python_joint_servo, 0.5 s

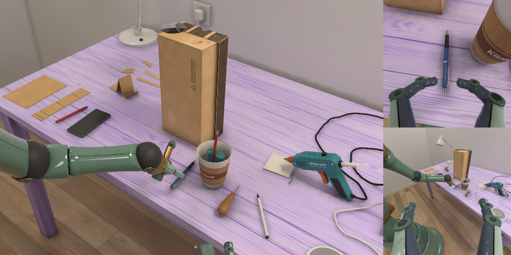R joints 50 42 -29 108 118 -75 46, 366 -55 394, -10 94 -34, 99 10 -1, 83, tips 0 -50 96, 0 49 97. L joints 7 36 -1 79 6 -60 145, 385 446 45, 38 47 -80, 78 -63 0, 22, tips 0 17 84, 0 -16 85. Torso joints 443. Camera 333 -349 810, 10 79 -61, 99 -12 0
right.servo_j([0.874, 0.735, -0.504, 1.885, 2.057, -1.304, 0.801])
right.gripper.move(0.083)
right.move_thumb(0.000, -0.050, 0.096)
right.move_index(0.000, 0.049, 0.097)
left.servo_j([0.114, 0.621, -0.018, 1.379, 0.101, -1.041, 2.538])
left.gripper.move(0.022)
left.move_thumb(0.000, 0.017, 0.084)
left.move_index(0.000, -0.016, 0.085)
torso.move(0.443)

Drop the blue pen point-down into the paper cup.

left.servo_j([0.229, 0.607, -0.048, 1.149, 0.213, -0.981, 2.422])
left.gripper.move(0.023)
left.move_index(0.000, -0.017, 0.085)
